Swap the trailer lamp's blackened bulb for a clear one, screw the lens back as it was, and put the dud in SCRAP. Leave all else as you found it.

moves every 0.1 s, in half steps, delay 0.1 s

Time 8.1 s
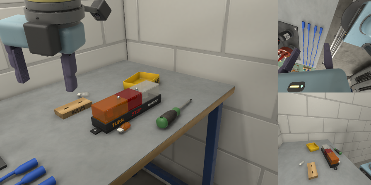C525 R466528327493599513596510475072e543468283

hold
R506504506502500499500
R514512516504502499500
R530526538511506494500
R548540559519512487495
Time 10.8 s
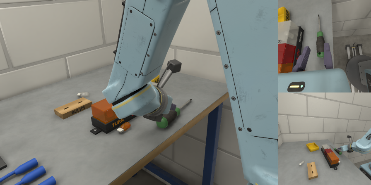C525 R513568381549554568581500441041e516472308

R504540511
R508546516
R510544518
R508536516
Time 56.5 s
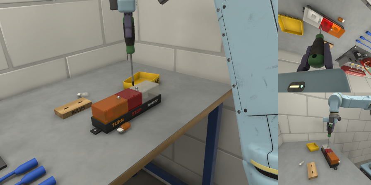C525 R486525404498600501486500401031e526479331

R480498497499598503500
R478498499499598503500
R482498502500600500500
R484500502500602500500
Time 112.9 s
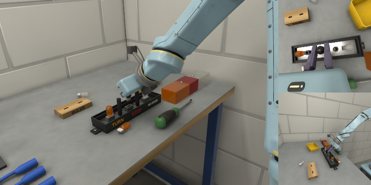C525 R482567407445567549566499575018e549479333

R493472541518470509500e542528534
R497480539515474505500e509518526
R497486539511476502500e491514522
R500490549505478496500e473510524
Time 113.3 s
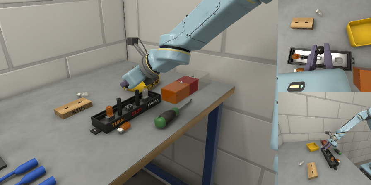C525 R481562416431557545550492586018e556485339

R506496559498480488500
R511504568491488480500
R518512570484498474500
R521516571481508471500
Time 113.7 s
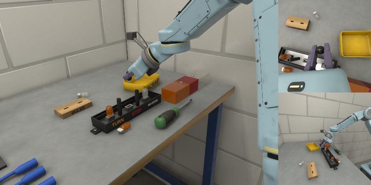C525 R483561428430563534536490593018e547487346

R523520572477518470500
R525526572476526473500
R525530572476534473500
R526538569479536476500
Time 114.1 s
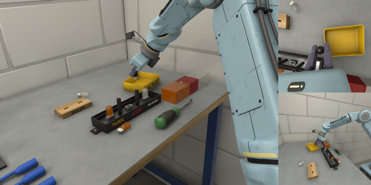C525 R488566443450582528544496590018e532494355

R525544565480538479500
R523548553484532484500
R515544537488522489500
R509530520494512494500
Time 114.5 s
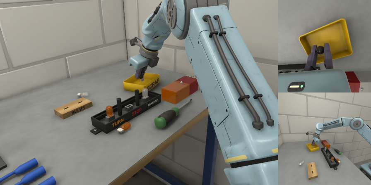C525 R493575457471592525565500576018e521508366

R503516509
R501506502500502500500
hold
hold
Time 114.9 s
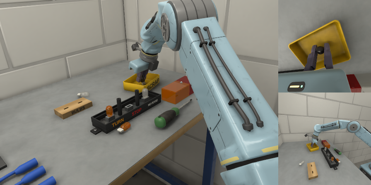C525 R494579460475594524569500572018e519513369

hold
R500500500500500500510
hold
R500500500500500500506
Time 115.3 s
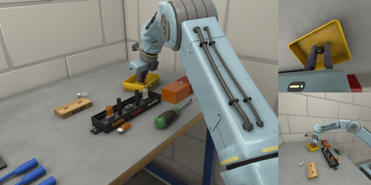C525 R494579460475594524569500572023e519513369

hold
hold
R501500502500500500505
hold
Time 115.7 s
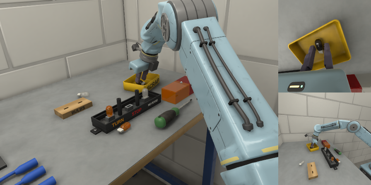C525 R494579460475594524569500572025e519513369

R501496504
R503490503
R496478499501496502500
R485466495500492506500
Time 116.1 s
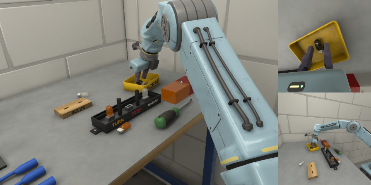C525 R495578460475594523569500572030e520513369

R460462489499482515500
R436466480498470526500
R412476473500460532500
R403482470502456535508
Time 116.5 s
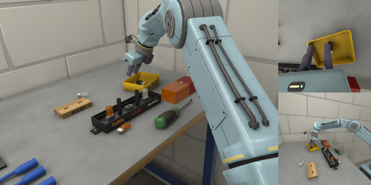C525 R484570457459589518555509583030e522512369

R395490467506456536500
R394494465511458538500
R392498464515460537500
R394504465519464536500
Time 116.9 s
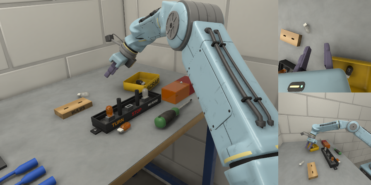C525 R461568450432574505522514596038e523515371

R401514467520468533500
R415526470518474528500
R442528480514484521500
R466522488508490512500
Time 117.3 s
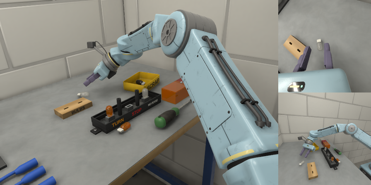C525 R442572443417556497499503600038e520520374

R486514496504496505500
R493506498
hold
hold
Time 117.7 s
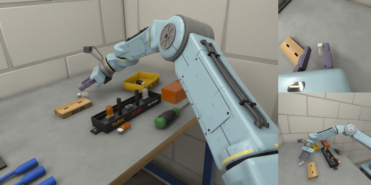C525 R438575442415553497496500600038e520523375

hold
R499504498500500500496
R499510496500502500490
R497520492
R497526492500502500500
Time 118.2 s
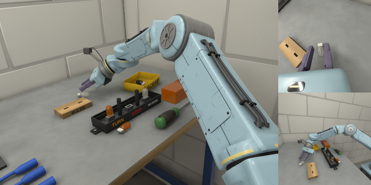C525 R438576441415553497497500600028e520523375

R498528494
R499526496500502500500
R499520498
R499512498500500500494
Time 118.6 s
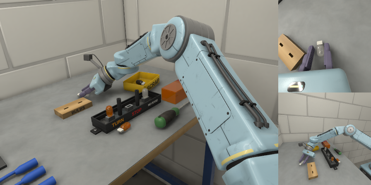C525 R438582440415553498498500600028e520523375

hold
R501500496
R501500496500500500496
hold
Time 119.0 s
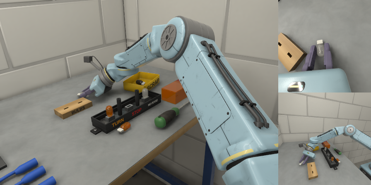C525 R438583439415553498498500600020e520524375

R500500500500500500497
R500500500500500500490
R500500500500500500490
R500500500500500500490
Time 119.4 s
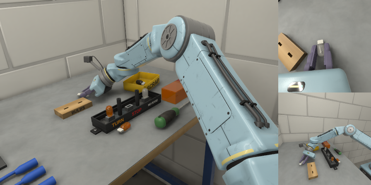C525 R438583439415553498498500600019e520523375

hold
hold
hold
R500494500
R501484497498502501500
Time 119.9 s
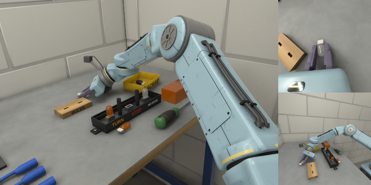C525 R438583439415553498498500600018e520523375

R506468494492510501500
R513456489484518503500e523460481
R522452484475528507500
R531454479465538510500
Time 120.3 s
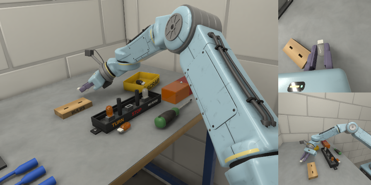C525 R440575438414551502508509599018e522518373

R531460474462544511500
R533470474458546513500
R533476474456548513500
R531480474456548513500
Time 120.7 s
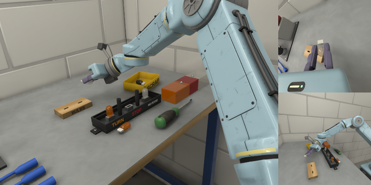C525 R447567432413547517537539584018e530505365

R530484477457548515500
R530486477455548516500
R530488477455546516500
R528488477455548518500
